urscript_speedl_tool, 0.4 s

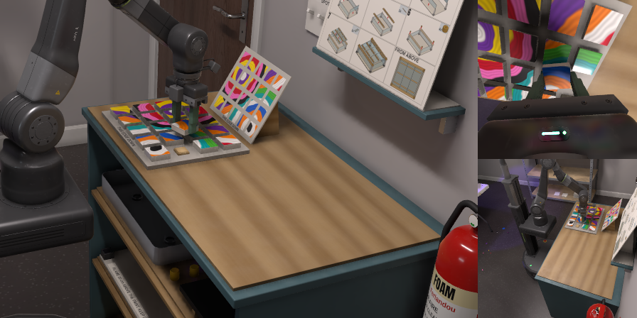R -78 835 1834, -1 100 -1, 72 0 -69, 49. Base. Camera 905, 3 45 89, 100 -7 0

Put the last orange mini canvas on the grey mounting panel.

speedl(in_tool([-0.107, 0.092, 0.008, 0.03, 0.00, 0.74]), a=5)
rq_move(163)
set_base([0.000, 0.000, 0.000])
